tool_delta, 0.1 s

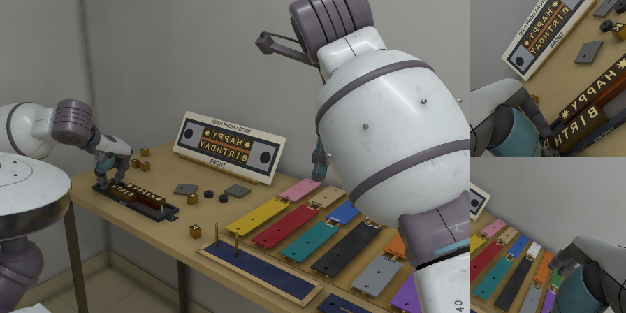R 176 275 670, 0 100 0, 64 0 77, 119, tips 21 -14 152, 30 130 154, 6 130 155. L -329 523 1093, -23 94 24, -57 7 -82, 8, tips 22 -38 153, 24 -77 155, 9 -55 79. Base. Camera 562, 0 38 92, 100 -1 0

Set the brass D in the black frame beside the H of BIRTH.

R500500500 L503504504500500500492t501488497i501511497m500500500 B500500500
